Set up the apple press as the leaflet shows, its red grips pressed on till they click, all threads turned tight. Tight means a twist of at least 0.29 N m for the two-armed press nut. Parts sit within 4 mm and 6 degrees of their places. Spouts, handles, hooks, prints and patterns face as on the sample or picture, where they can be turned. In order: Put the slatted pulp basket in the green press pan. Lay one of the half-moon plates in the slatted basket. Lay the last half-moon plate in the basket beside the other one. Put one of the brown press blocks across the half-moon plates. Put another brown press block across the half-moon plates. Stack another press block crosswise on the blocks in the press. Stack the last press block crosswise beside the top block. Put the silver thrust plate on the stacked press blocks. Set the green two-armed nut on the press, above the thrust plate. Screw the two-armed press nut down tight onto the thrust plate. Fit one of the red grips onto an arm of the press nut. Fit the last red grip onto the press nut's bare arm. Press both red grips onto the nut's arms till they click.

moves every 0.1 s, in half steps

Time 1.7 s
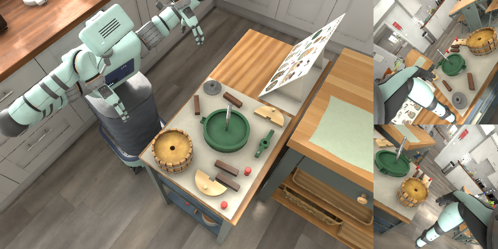C559 R429687383500600500567500426081t513490603i518589604m503590605e354663359 L496676460500600500433500574080t513510603i518411604m503410605e507672534

R498498500 L498496502
R496490502e496492504 L496490502
R494474505e487470513 L492476505498500498500e498480502
R493458507498500498500e480450520 L491460507e495462507
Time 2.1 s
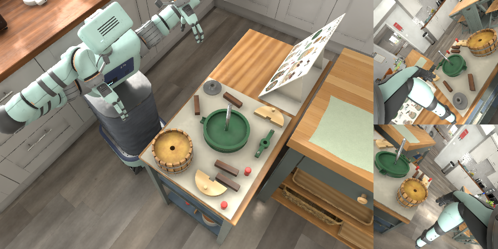C559 R429683383500600500567500426081t513490603i518589604m503590605e353660360 L496672461500600499433501574080t513510603i518411604m503410605e507671534

R493448507e480440522 L493448507e491450507
R494446505e486444519 L494444505e492448503
R498454500e489450515 L498452500e494452503
R502458498e491454513 L500458498e493454507
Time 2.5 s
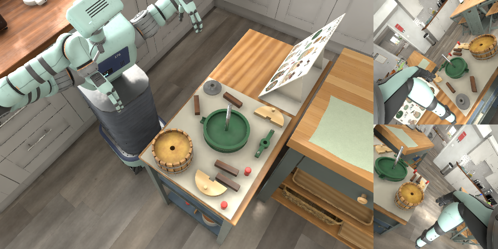C559 R428672384500600499567499426081t513490603i518589604m503590605e349646365 L495661462500600499433501574080t513510603i518411604m503410605e505659536

R500464498e493458511 L500462498e493456509
R498462500e491458511 L498462500e493456507
R498462500e493458511 L498462500e494458505
R498464500e495460509 L498464500e496460504
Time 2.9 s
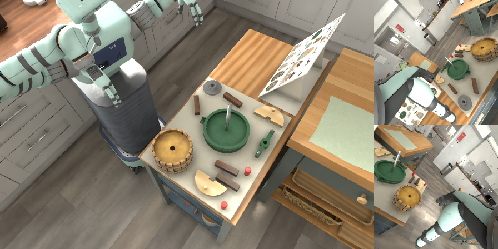C559 R428665384500600499567499426081t513490603i518589604m503590605e347636368 L495654461500600500433501574080t513510603i518411604m503410605e503650538

R500468498e495458509 L500466498500500500500e494458505
R502474498e495460509 L502472496e495460507
R502486498502500500500e498474504 L502486496e498474502
R500498498 L500498498500500500500
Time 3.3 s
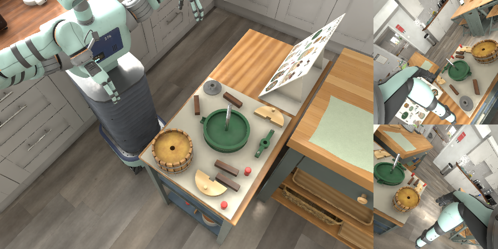C559 R429660383500600500567500426081t513490603i518589604m503590605e346628370 L496649461500600500433500574080t513510603i518411604m503410605e502642539

hold
L500496500
L498494500500500500500
hold
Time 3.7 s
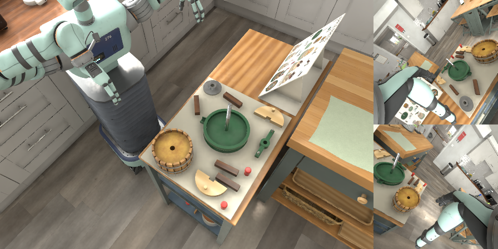C559 R429661383500600500567500426081t513490603i518589604m503590605e346628370 L496649460500600500433500574080t513510603i518411604m503410605e502642539

B504502502
B514506506
B527512510
B539518515
